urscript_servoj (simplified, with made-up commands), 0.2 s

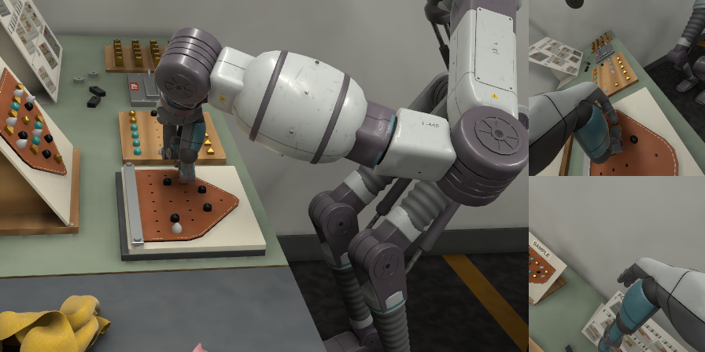R joints 109 36 -39 104 54 -111 43, 773 -186 1200, 0 0 -100, 100 0 0, 119, tips 21 -14 152, 30 130 154, 6 130 155. L joints 69 51 -35 101 92 -88 -61, 656 269 813, 1 5 -100, 10 99 5, 1, tips 24 -41 132, 27 -71 135, 9 -55 80. Torso joints 376. Camera 1036 1355 1357, -40 -81 -42, -91 41 8
right: servoj([1.8976, 0.6294, -0.6894, 1.8168, 0.9429, -1.9339, 0.7561])
right: rq_move(0)
right: set_thumb([0.021, -0.014, 0.152])
right: set_index([0.030, 0.130, 0.154])
right: set_middle([0.006, 0.130, 0.155])
left: servoj([1.2114, 0.8865, -0.6026, 1.7703, 1.6085, -1.5430, -1.0597])
left: rq_move(252)
left: set_thumb([0.024, -0.041, 0.132])
left: set_index([0.027, -0.071, 0.135])
left: set_middle([0.009, -0.055, 0.080])
set_torso([0.376])

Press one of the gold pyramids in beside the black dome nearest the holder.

right: servoj([1.8965, 0.6300, -0.6893, 1.8159, 0.9428, -1.9324, 0.7552])
left: servoj([1.2295, 0.8759, -0.6046, 1.8205, 1.6080, -1.5533, -0.9941])
left: rq_move(242)
left: set_thumb([0.024, -0.037, 0.132])
left: set_index([0.026, -0.078, 0.135])
left: set_middle([0.009, -0.054, 0.086])
